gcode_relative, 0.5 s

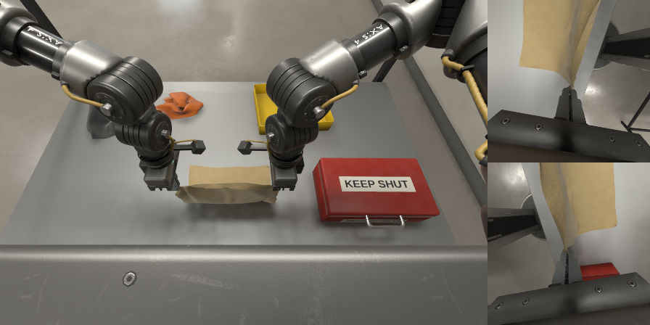R 343 -84 204, -9 0 -100, 100 1 -9, 2. L 342 179 204, -10 0 -100, -100 0 10, 2. Base. Head 0 61. Camera 116 0 733, 48 0 -87, 0 -100 0

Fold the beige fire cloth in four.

T1 G91 G1 X-32.7 Y0.0 Z-47.3 A-0.2 B4.4 C-0.1 S0.0
T2 G91 G1 X-33.4 Y-0.1 Z-47.8 A0.0 B4.0 C0.0 S4.4
